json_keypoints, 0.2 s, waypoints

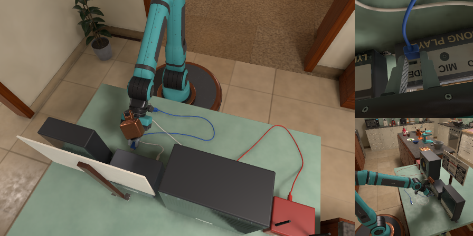R 614 21 65, 68 1 -73, -1 100 0, 20. Camera 903 339 881, -47 -20 -86, -31 95 -4
{"arm": {"points": [532.3, 20.7, 152.4, 614.6, 1.5, 64.8, 614.2, 41.4, 64.8]}}

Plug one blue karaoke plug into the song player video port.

{"arm": {"points": [547.5, 12.7, 154.4, 629.7, 3.7, 66.8, 629.4, 24.1, 66.8]}}
